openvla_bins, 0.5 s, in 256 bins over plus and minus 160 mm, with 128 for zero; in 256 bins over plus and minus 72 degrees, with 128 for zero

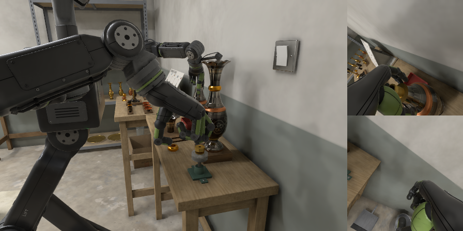R 20 63 435, 2 95 30, 100 -4 6, 26, tips 17 18 106, 16 76 108, 6 44 74, -10 40 66, -21 39 59. L 129 -121 1074, 1 96 29, -21 29 -93, 59, tips 15 -10 124, 24 -84 125, 6 -84 125, -10 -40 66, -21 -39 60. Base. Camera 429, -2 -96 -30

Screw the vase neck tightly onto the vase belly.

128 128 128 128 128 128 70 128 128 128 128 128 128 128 128 128 128 128 128 128 128 128 127 130 128 128 128 128 92 128 117 128 128 138 128 128 138 128 128 128 128 128 128 128 128 128 128
